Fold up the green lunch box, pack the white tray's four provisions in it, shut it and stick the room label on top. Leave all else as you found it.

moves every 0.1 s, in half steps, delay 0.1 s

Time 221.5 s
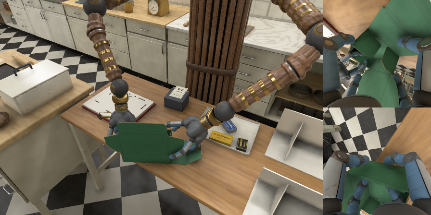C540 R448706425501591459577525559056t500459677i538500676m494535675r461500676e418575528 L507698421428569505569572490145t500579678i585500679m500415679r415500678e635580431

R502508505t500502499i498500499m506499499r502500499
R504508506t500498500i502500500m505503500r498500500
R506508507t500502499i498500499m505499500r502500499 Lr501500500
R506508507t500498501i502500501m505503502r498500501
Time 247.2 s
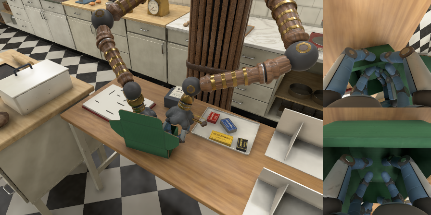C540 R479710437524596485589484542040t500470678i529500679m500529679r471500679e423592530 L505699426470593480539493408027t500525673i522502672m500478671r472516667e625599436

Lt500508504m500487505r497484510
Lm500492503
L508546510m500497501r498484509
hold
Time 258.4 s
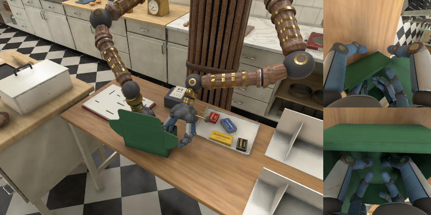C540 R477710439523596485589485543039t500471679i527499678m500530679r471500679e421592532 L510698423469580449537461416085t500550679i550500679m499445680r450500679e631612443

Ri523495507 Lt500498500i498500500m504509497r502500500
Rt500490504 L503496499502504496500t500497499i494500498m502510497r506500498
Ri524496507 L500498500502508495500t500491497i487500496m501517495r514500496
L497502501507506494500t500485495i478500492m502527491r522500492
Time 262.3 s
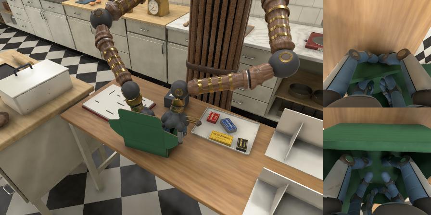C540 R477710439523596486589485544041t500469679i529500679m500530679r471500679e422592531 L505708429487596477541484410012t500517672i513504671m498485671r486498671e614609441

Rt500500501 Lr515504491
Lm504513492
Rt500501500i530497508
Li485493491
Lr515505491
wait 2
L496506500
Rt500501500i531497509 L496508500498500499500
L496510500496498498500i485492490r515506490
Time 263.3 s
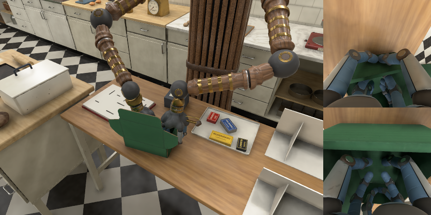C540 R477710439523596486589485544040t500470679i529500678m500530679r471500679e422592531 L505708428487596477541484410012t500517672i513504671m498485671r486498672e614609441

L496514500496496498500
L496516500497498497500i485491491m505512493
L496516500499498497500t500492495i486496492m502513492r515502491
Ri532498509
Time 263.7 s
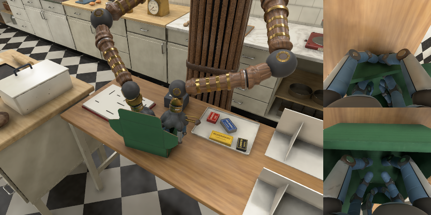C540 R477710439523596486589485544039t500471679i529500678m500530679r471500679e422592531 L505708428490596475542481411012t500517672i513504670m498486670r486498671e611609442

hold
L497516501500500500500
hold
hold
Ri533498509 Lt500494497i490496495m502510495r511502494
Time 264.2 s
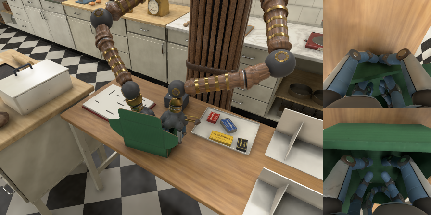C540 R477710439523596486589485544039t500471679i529500678m500530679r471500679e422592531 L505708428490596474543480412011t500516672i512505670m497486670r487497671e611610442

Lt500498499i497499498m501503498r504501498
L497512501t500501500i501500500m500499500r499500500
Lt500501500
Lt500502500i502499501m500498500r498500500
Lt500502500i502499500m500498500r498500500
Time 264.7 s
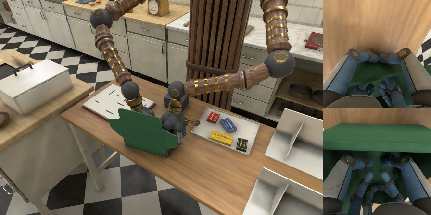C540 R476710438523596486589485543039t500471679i529501678m500530679r471500679e422592531 L505710428491596474543481412015t500518672i514506670m497484671r485497671e611610442

Lt500507501i510498502m501493502r491501502
Lt500517504i521496505m502484505r481502505
Lt500521506i524495508m502483507r481503506
Ri534496509 Lt500513505i516497506m501486506r486502505
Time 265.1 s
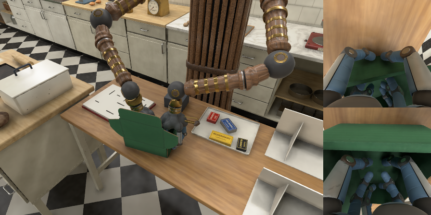C540 R476710438523596486589485543039t500471679i529501678m500530679r471500679e421592531 L505710428490596474543481412037t500530675i527503674m499474674r473498675e610610442

Lt500504502i507498503m501492503
Lt500499501m501495502r496501502
L502498501
Lm501495502
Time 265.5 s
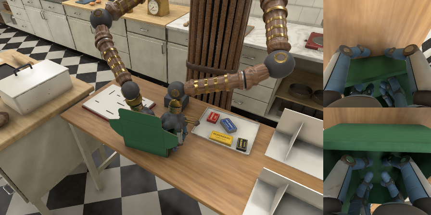C540 R477710438523596486589485544039t500471679i529500678m500530679r471500679e421592531 L505710428490596474543481412055t500539679i538500678m499465678r462500679e611610442

L502498501i501500501
Lm501495501
Ri534496509
L502498501m501496501
hold
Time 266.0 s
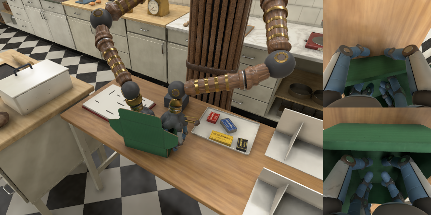C540 R477710438523596486589485544039t500471679i529500678m500530679r471500679e421592531 L505709428490596474543481412058t500538679i539500679m500461679r462500679e611610442

hold
Ri535496509
Lm500499501
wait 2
Lm500499500
L501488498m500500499
L501466498
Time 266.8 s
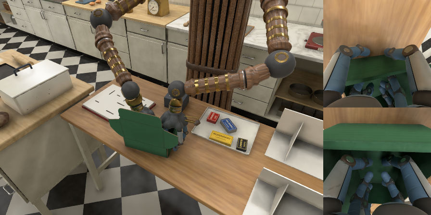C540 R477710438523596486589485544039t500471679i529500678m500530679r471500679e421592531 L505709428490596474543481412059t500538679i539500679m500460679r462500679e611610442

L502444501t500505500i505500500m500496500r494500500e503472484
L503432503t500511500i510500500m500490500r489500500e505462480
L510424502t500516500i515500500m500486500r484500500
L522420505503502497500t500513500i513500500m500488500r487500500
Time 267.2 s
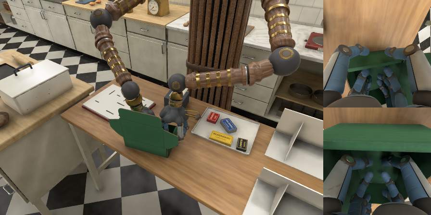C540 R477710438523596486589485543039t500471679i529500679m500530679r471500679e421592531 L505698428490596474543481412067t500543679i543500679m500456679r457500679e613604439

R501508507 L547438508508504497500m500492500
R501486507 L578476511511506496500
R503462508t500505500i503499503m500495500r505500500e489478506 L596502515511506494500
R504442506i487501497m500490500r510500500e485466504 L602510517512506492500
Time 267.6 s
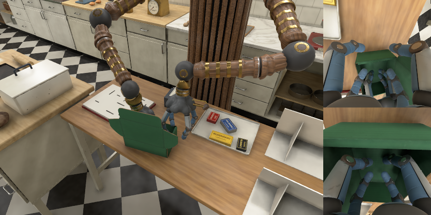C540 R476708439523596486589485543039t500471679i539499683m500530679r471500679e421591532 L515686430491597478540484410092t500556679i555500679m500444679r445500679e624598436

R504422506t500505500i473502493m500495500r505500500e481458507 L604510518514506493500
R503412512t500505500i481502495m500495500r505500500e480452511 L605512516514506493500
R489416519500500496500t500502499i491501496m500497498r503500498e475458526 L603512516512506492500
R462430531500500491500t500508496i486500493m500486494r514500494e467476553 L603514516512506492500
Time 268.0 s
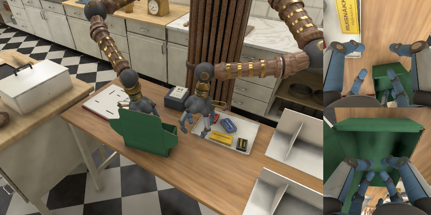C540 R477693440523596485589485543026t500477679i525500680m500523679r477500679e416580535 L537688434494599488535490407093t500556679i556500679m500444679r444500679e644597438

R437444537498500486500t500502499i496500498m500497499r503500499e463490573 L598514516511506494500
R422456542497498483500t500507497i490500495m500491495r509500495e465500583 L594512516511506494500
R415460538496498480500t500510495i485500492m500487492r513500492e472510582 L578510513511506494500
R414458531496500480500t500498502i504500503m500505503r495500503 L555506509509504495500
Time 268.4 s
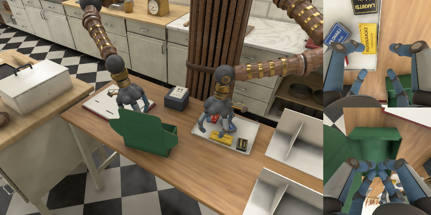C540 R465679447531593483587479544013t500482677i516500676m500515676r485500676e407575550 L559691437498600496530497405093t500556679i556500679m500444679r444500679e662595443

R414454521496500480500t500497502i504500503m500503503r497500503 L532504506
R417452509496500479500t500496502i505501503m500504503r495501503 L514502502
R420450493496500479500t500497502i505500503m500504503r495500503e501518513
R426454475496500479500m500504502e507514485
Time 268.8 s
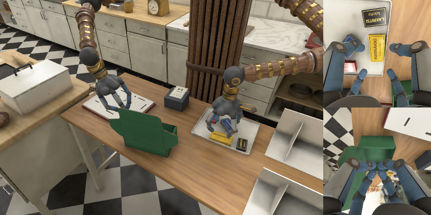C540 R446669452545587480583467545013t500483677i516500676m500515677r485500677e403579566 L568692439499600500529500404093t500556679i556500679m500444679r444500679e668593446

R438466457497500483500
R458486442498498490500
R477500439498500495500
R488504449499500497500e523508434
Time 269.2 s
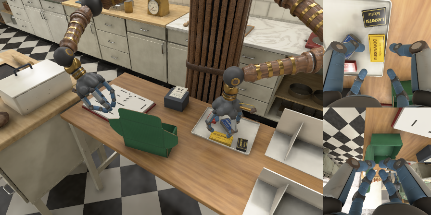C540 R433662444555580478578458546019t500480679i519500679m500519679r481500679e406583560 L567692439500600500529500404093t500556679i556500679m500444679r444500679e668593445

R494502469
R499500487
hold
R503498503500502500500
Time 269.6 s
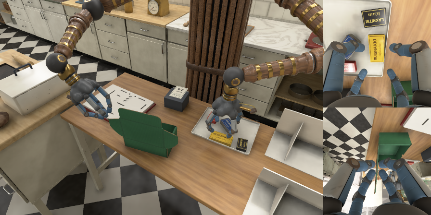C540 R430662434558579478577457547020t500480679i520500679m500519679r480500679e409584551 L567692439500600500529500404093t500556679i556500679m500444679r444500679e668593445

hold
hold
hold
hold
R502498501 L500498500
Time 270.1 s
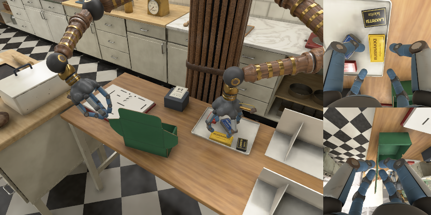C540 R430662435557579478577456546020t500480679i520500679m500519679r480500679e409584551 L567692439500600500529500404093t500556679i556500679m500444679r444500679e668593445

hold
R502498501
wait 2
L509500513500488500500t500502500i502500500m500498500r498500500
L518500523500476500500
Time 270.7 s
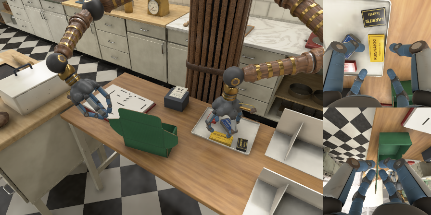C540 R430662434557579478577457546020t500480679i520500679m500519679r480500679e409584551 L567692438500600500529500404093t500556679i556500679m500444679r444500679e668593445

L525500533500470500500r498500500
L528498535500466500500
L529498537500464500500e526520525
L527500536500462500500e526520525
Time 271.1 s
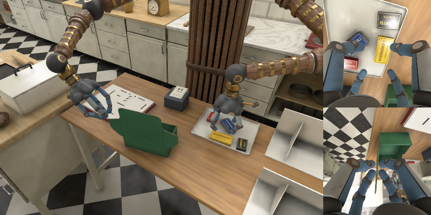C540 R430662434557579478577457546020t500480679i520500679m500519679r480500679e409584551 L572692445500600500549500413096t500558679i558500679m500442679r442500679e674597450

L527500536500462500500
L527500536501464498500
L529500537503464499500
L528498535500464500500
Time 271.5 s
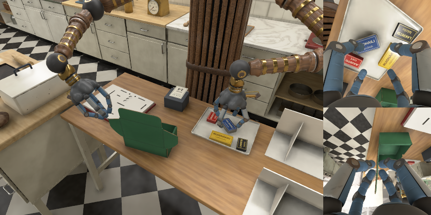C540 R430662434557579478577457546020t500480679i520500679m500519679r480500679e409584551 L578692453500600500572500431096t500558679i558500679m500442679r442500679e680602457

L524498530500470500500
L518500523500478500500
L509500513501488498500
hold
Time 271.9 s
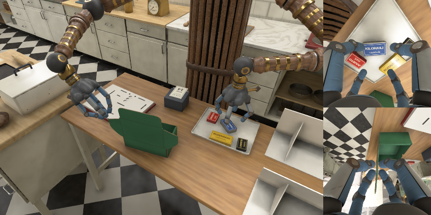C540 R430662434557579478577457546020t500480679i520500679m500519679r480500679e409584551 L582692458499600500585500448096t500558679i558500679m500442679r442500679e686607465

hold
hold
L501522503500498500500
L501544503499496502500
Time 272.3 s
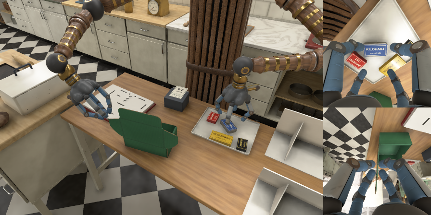C540 R430663434557579478577456546020t500480679i520500679m500519679r480500679e409584551 L583692459500600500587500450096t500558679i558500679m500442679r442500679e686607465

L501552503499496502500
L502550501500496500500
L504544502
L501536503
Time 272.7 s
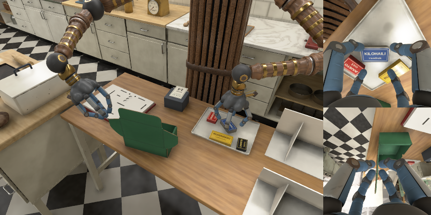C540 R430662434557579478577457546020t500480679i520500679m500519679r480500679e409584551 L583703459500600500588500453096t500558679i558500679m500442679r442500679e685612467

L502532501
L501526503
L501514503
L501504503
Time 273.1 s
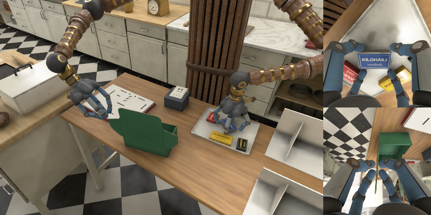C540 R430662434557579478577457546020t500480679i520500679m500519679r480500679e409584551 L583710459500600500589500453096t500558679i558500679m500442679r442500679e684615468

hold
Lr499500500
Lt500494500i494500500m500506500r506500500
Lt500488500i488500500m500511500r511500500
Lt500487500i487500500m500512500r512500500
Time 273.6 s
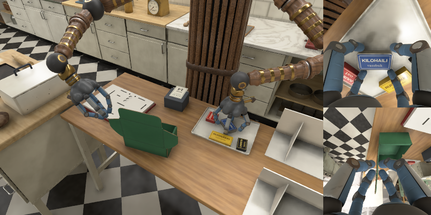C540 R430662434557579478577457546020t500480679i520500679m500519679r480500679e409584551 L583711459500600500588500453094t500557679i557500679m500443679r443500679e684615469

Lt500487500i487500500m500512500r512500500
Lt500498499i496499499m501504499r504500499
Lt500495497i491498496m502509496r510502496
Lt500492495i486498494m503515494r515503494
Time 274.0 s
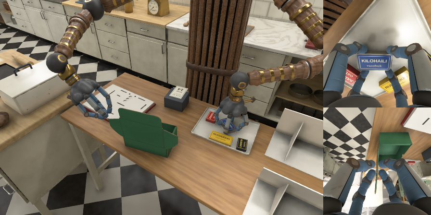C540 R430662434557579478577457546020t500480679i520500679m500519679r480500679e409584551 L583711459500600500589500453078t500547680i549501680m499450680r450498680e684615469

Lt500491496i485497494
hold
Li488494496r514505495
Lm504513496
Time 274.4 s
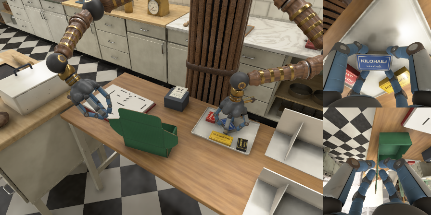C540 R430662434557579478577457546020t500480679i520500679m500519679r480500679e409584551 L583711459500600500588500453075t500547678i547503678m498452678r452498678e684615469

Li488493497r514506496
hold
L502488501
L502466501i488492496m505513496r514507496
L502442501500502500500
L502426501500506500500
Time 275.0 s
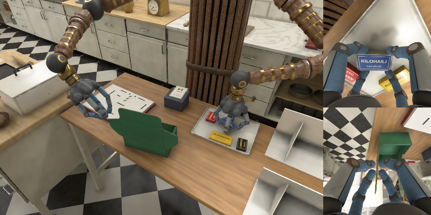C540 R430662434557579478577457546020t500480679i520500679m500519679r480500679e409584551 L583708459500600500588500453075t500547678i547503678m498452678r452498678e684614468

L487424499500510500500i488491496m506513496r514508496
L462428492500516500500
L436448482500520500500
L413476474500522500500
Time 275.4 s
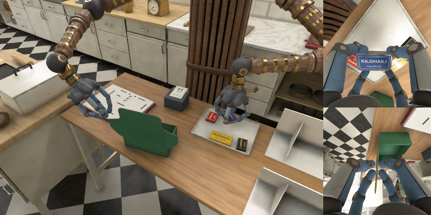C540 R431662434557579478577457546020t500480679i520500679m500519679r480500679e409584551 L579692458500600500584500447075t500547678i547502678m498452678r452498678e683607462

L401494471500524500500i488490496m507513496r514509495
L399498472500522500500
L401498475500522500500
L402498474499522502500
